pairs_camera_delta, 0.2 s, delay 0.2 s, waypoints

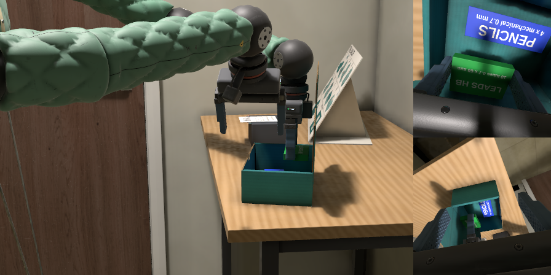R 87 -21 1136, 10 77 63, -98 -3 19, 100. L 196 27 1363, 2 97 24, 19 -24 95, 81. Base. Camera 471, -2 -97 -25

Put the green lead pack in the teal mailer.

R: position x=+0 y=-1 z=+1 rotation rx=-0.3 ry=+0.1 rz=+0.1 | L: position x=+1 y=+74 z=+18 rotation rx=-0.2 ry=+0.1 rz=-0.2 grip=-3 | base forward=+0 left=+0 turn_left=+0.0
